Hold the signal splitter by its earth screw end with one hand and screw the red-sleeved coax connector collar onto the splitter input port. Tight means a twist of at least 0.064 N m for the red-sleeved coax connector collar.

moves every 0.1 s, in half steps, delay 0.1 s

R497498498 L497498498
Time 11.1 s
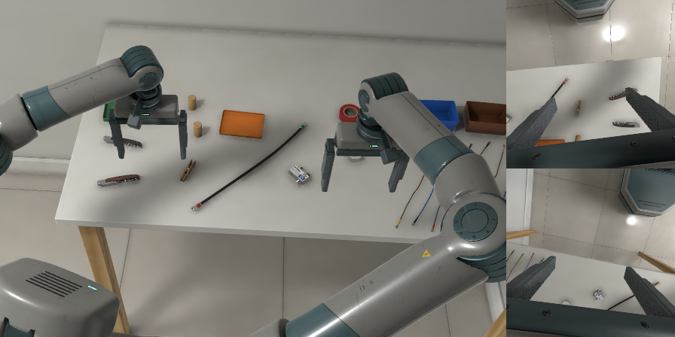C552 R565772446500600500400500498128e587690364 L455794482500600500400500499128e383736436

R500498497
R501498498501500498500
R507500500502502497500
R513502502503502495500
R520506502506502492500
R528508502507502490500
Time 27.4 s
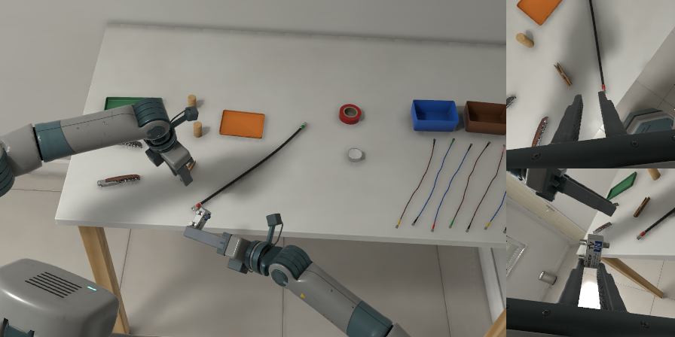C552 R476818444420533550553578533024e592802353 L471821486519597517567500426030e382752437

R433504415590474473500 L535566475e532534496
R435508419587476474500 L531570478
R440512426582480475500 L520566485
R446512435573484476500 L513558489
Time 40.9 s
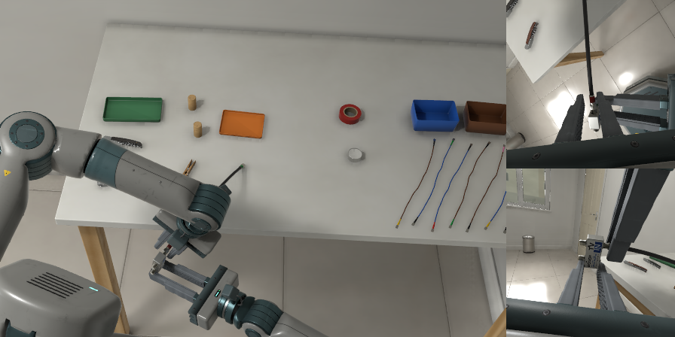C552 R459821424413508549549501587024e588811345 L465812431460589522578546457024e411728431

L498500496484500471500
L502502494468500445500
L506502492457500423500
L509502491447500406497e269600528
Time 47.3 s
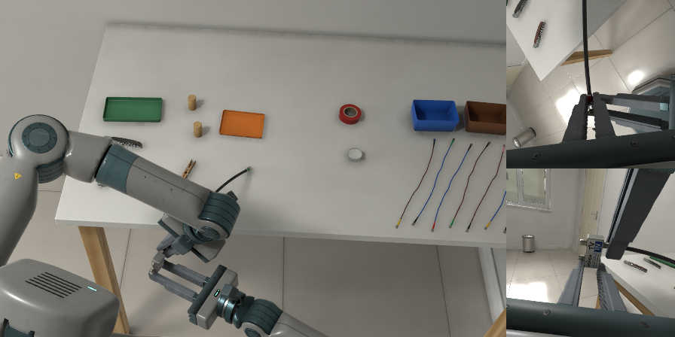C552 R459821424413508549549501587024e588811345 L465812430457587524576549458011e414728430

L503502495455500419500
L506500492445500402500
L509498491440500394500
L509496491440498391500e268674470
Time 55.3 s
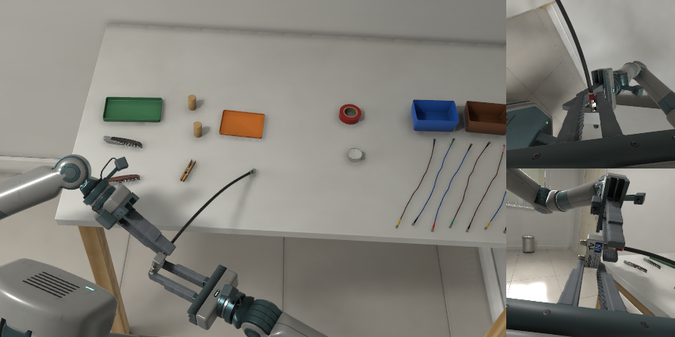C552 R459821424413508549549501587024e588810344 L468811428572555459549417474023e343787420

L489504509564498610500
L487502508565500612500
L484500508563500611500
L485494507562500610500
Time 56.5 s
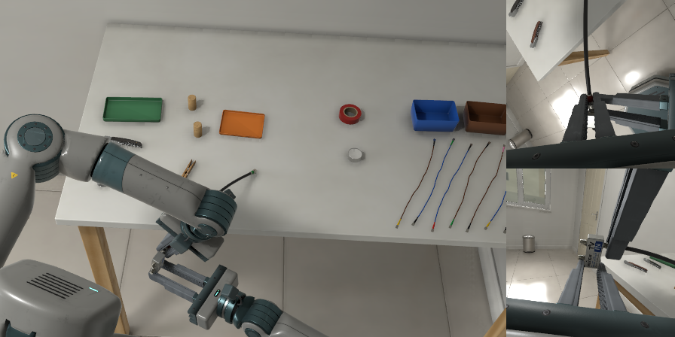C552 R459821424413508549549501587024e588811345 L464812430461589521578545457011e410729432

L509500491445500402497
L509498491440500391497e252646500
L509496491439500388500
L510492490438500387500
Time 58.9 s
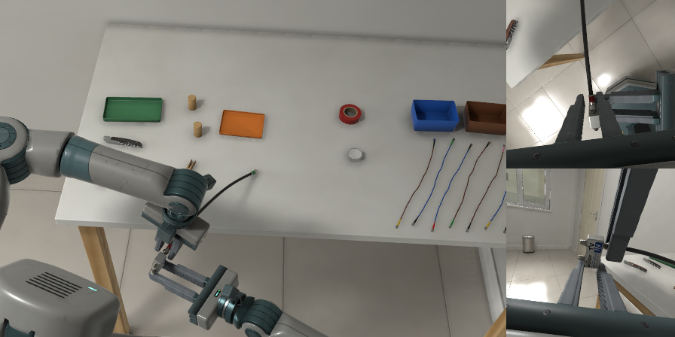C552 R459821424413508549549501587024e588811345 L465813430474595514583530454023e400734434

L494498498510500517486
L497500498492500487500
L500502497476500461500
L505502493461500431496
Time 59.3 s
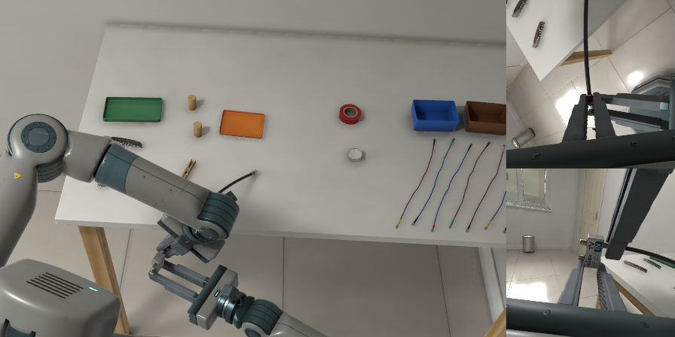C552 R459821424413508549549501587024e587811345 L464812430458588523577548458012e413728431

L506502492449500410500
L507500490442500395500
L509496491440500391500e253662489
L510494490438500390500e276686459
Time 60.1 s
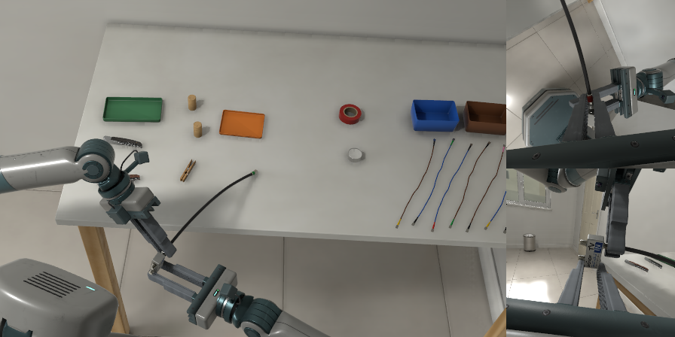C552 R458821424413510548548501587024e588810345 L468812428558574466565433464011e347771428

L499490502458496424500e476656417
L496492502473496449500
L496496502485498472512
L494498501502498501500
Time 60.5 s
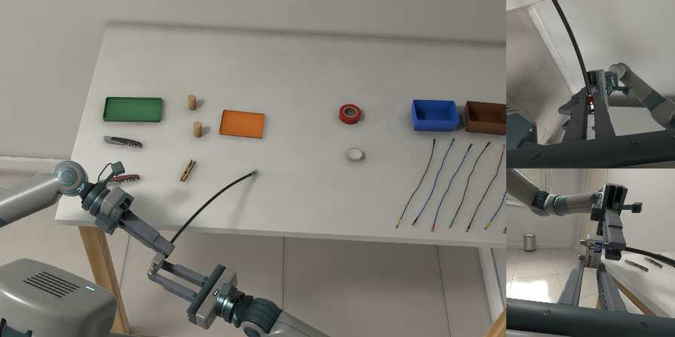C552 R458822424413510548548501587024e588810345 L468810428583531454528405486011e341797414

L494502501518500527500
L496504499532500555500e511406554
L496506499543502577500e537372575
L494506501553500594500
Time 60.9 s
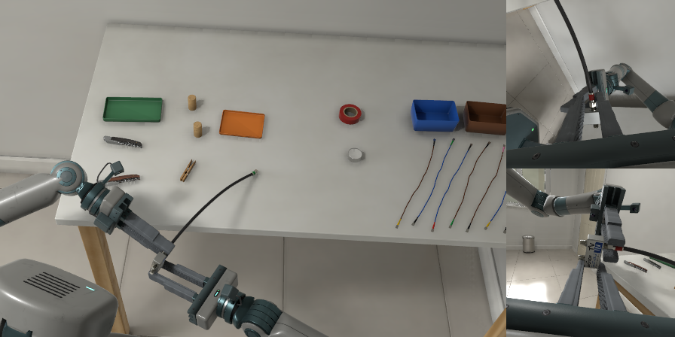C552 R459821424413508549549501587024e588810345 L468811428580541456536409481023e340792417

L491506506559500603500
L489504509563500608500
L486502510563498611500
L485500507565498612500
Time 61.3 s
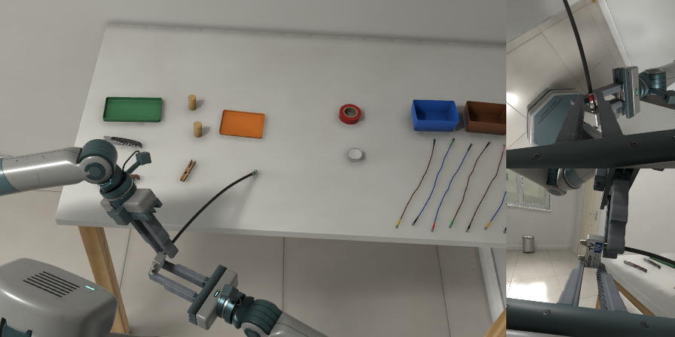C552 R459821424413508549549501587024e588810344 L467812428543587475576451458023e355764432

L485496507563500611500
L487494505557500602500
L489492502547500585500e714406461
L490492500535500562500e662422455
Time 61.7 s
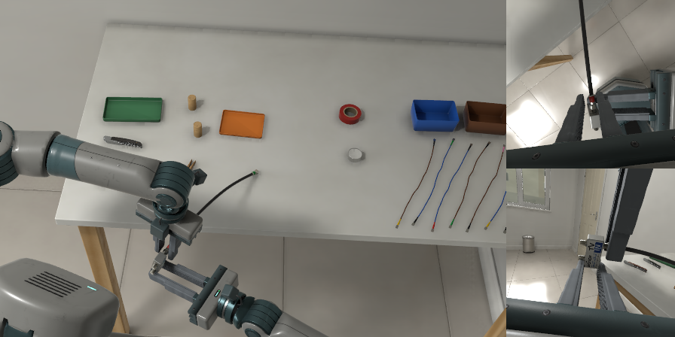C552 R459821424413508549549501587024e588810345 L465813430482598509586520453023e394737436

L491494499522500535500
hold
hold
hold
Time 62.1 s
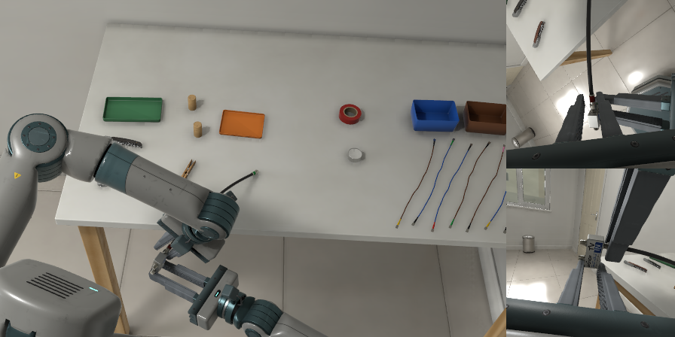C552 R459821424413508549549501587024e588811345 L464812430456586524576550459023e414727430

hold
hold
hold
hold
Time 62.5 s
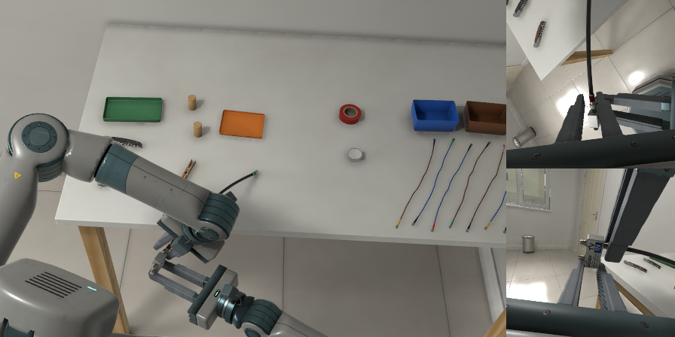C552 R459821424413508549549501587024e588811345 L464812430456586524576550459023e415727430

L500500497
hold
hold
hold
hold
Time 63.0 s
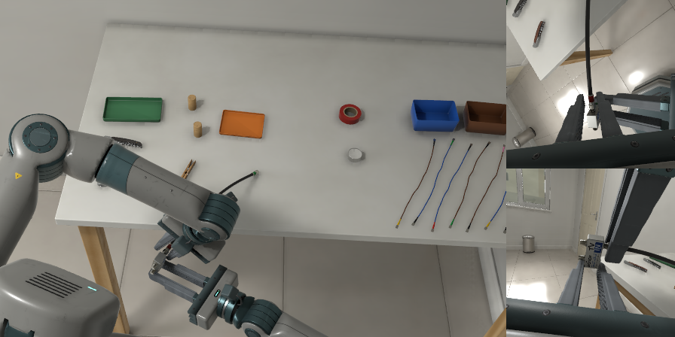C552 R459821424413508549549501587024e588811345 L464812430456587524576550459023e415727430

L500500497490500483486
L501500496478500462500
L502502494463500435500
L503500492453500415496
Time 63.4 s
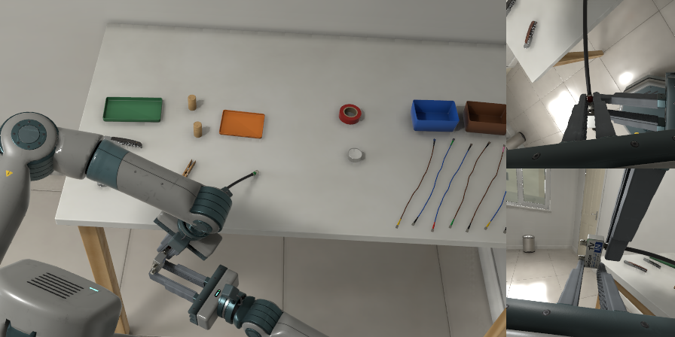C552 R459821424413508549549501587024e588811345 L465812430466592518581538455012e409728432

L506500492445500402496e261610522
L509496491440500394500
L509494491440500391500
L509490491438500390500
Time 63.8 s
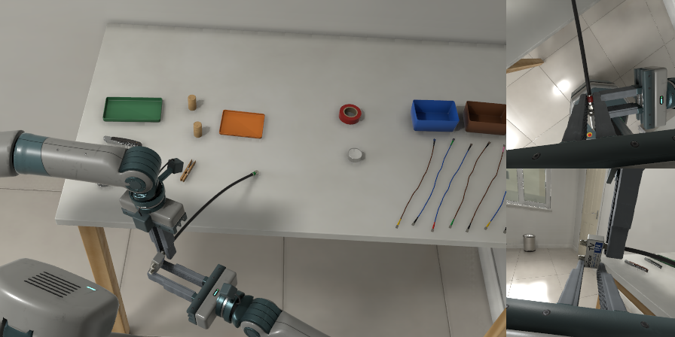C552 R458821424413509548549501587024e588811345 L466813429521597487585475453012e372744436

L506490495442498392500e344704419
L505488496444498396500e390700407
L501490498450496408500e436684408
L500490500460496422500e472668411
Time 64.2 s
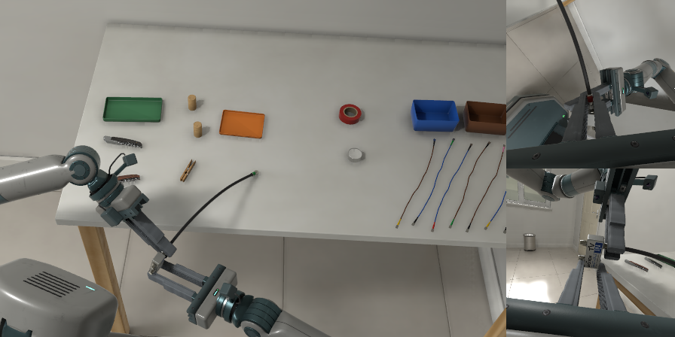C552 R458821424413510548549501587024e588810345 L468811428571558459551419472011e344777425

L496494502471498445500e497632429
L496496502484498467500
L494500501498500496512
L494502501514500522500
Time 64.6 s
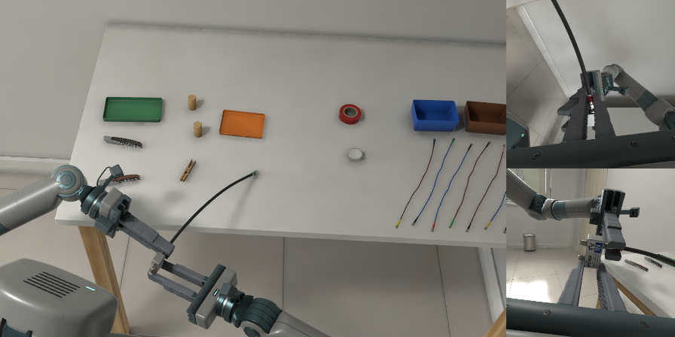C552 R458822424413510548549501587024e588810345 L469810428584527453523404487011e341800412

L493504500529500552500e506410553
L494506498543502577500e532376576
L493506500553500594500
L492506504560500606500
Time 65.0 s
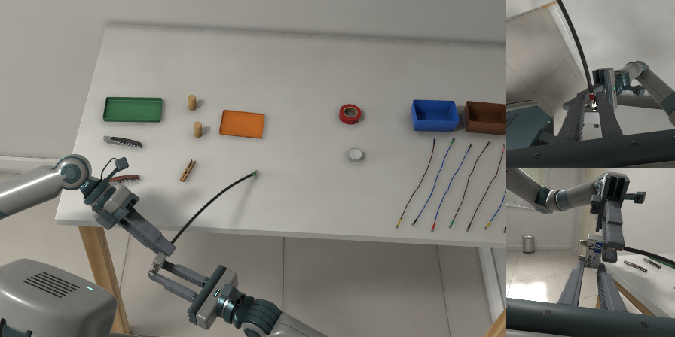C552 R459821424413508549549501587024e588810345 L468812428571557459550418473023e342790419

L490504507563500611500
L487502508565500612500
L486500510563500611500
L485498507563500608500
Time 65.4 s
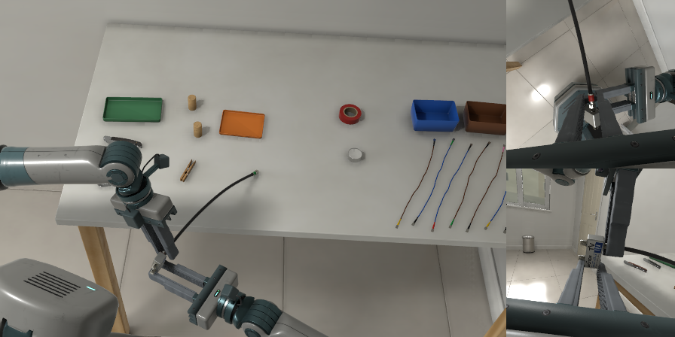C552 R459821424413508549549501587024e588811344 L466813429521597487585475453023e363758434

L487494505557500602500e748372482
L489492502551500588500e721388461
L490492500537500565500e669416456
L493494500522500538500e601456469
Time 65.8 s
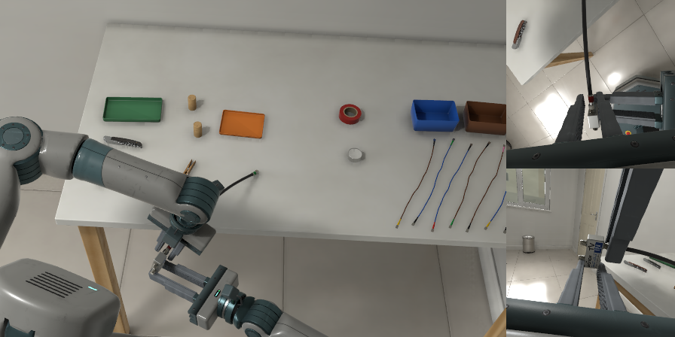C552 R459821424413508549549501587024e588811345 L465813430466592518581538455023e402735434

L494498498506500509486
L497500498489500480500
L498502496475500455496
L505502493459500427500
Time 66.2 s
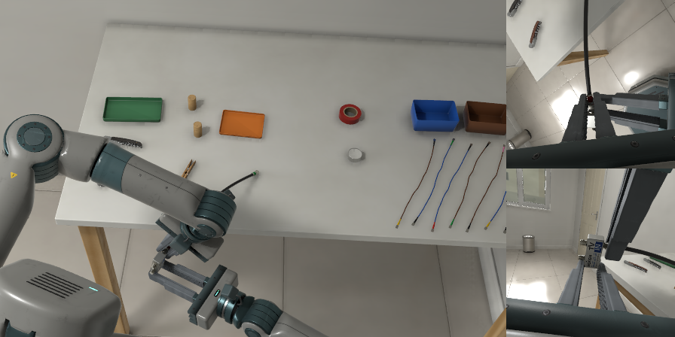C552 R459821424413509549549501587024e587811345 L464812430462590521579544457012e412729431

L507502490448500407500
L510500490440500394500
L509496491438500390500e256664481
L509492491438500390500
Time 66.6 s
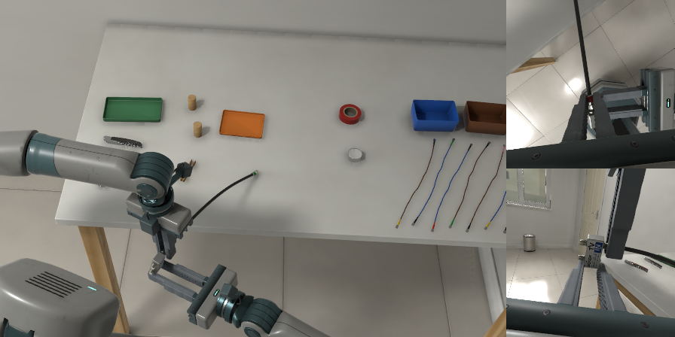C552 R458822424413509548548501587024e588810345 L466813429512599493587486452012e378742436

L509490491440500391500
L507488493442498395500e364704411
L503488495444498399500e407698402
L500488500452496412500e448674407
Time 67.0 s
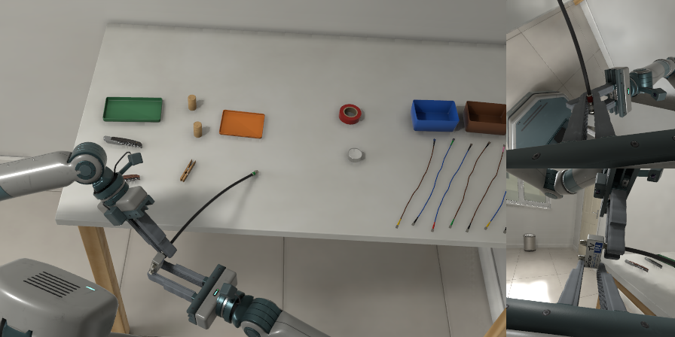C552 R458821424413510548548501587024e588810345 L468812428565566462558425468011e347773427

L497492500461496428500e479648419
L496494502476496454500
L495498504489498477512
L493500503505498506500
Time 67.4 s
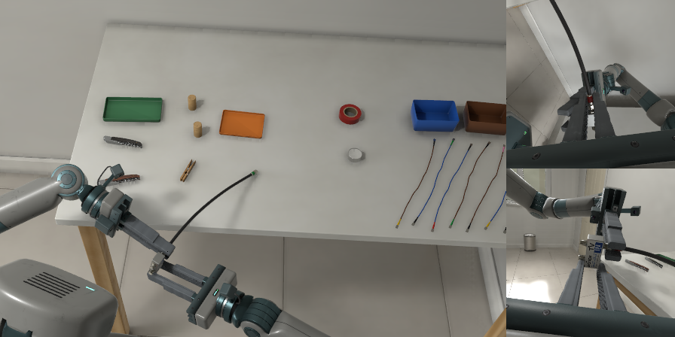C552 R458822424413510548548501588024e588811345 L469810427584528453525404487011e341799413

L493502503520500531500
L494504498535502562500e518398562
L496506499547502585500e546358584
L494506501556500601500
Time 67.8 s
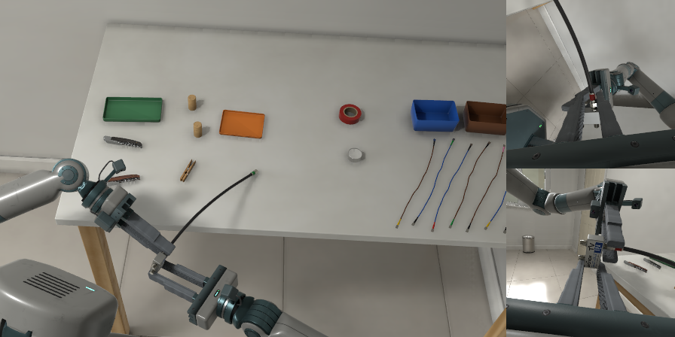C552 R459821424413508549549501587024e588811344 L468811428576549457543413477023e341792417

L491504506563500608500
L487504508564498610500
L486502510565500612500
L484500508563500611500
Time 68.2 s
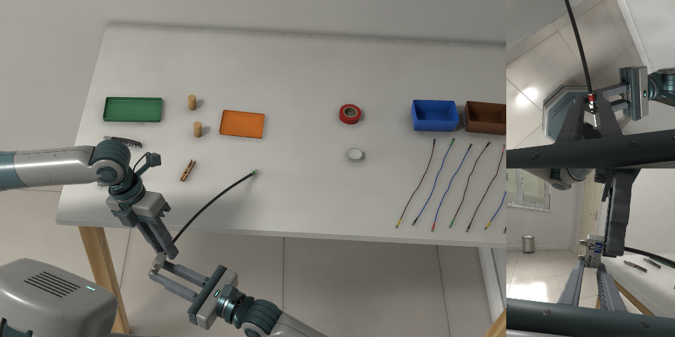C552 R459821424413508549549501587024e588810344 L467813428531593482582464455023e358762433

L485496507562500610500
L488492504555500595500e739376471
L489490502546500580500e706400455
L490492500531500554500e639432459
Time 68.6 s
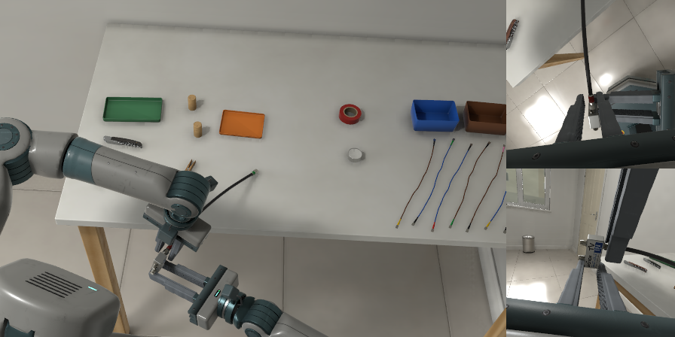C552 R459821424413508549549501587024e588811344 L465813430472595515583531454023e397737435

L492496497516500529486
L497498498500500497500
L501502496484500471500
L502502494467500442496
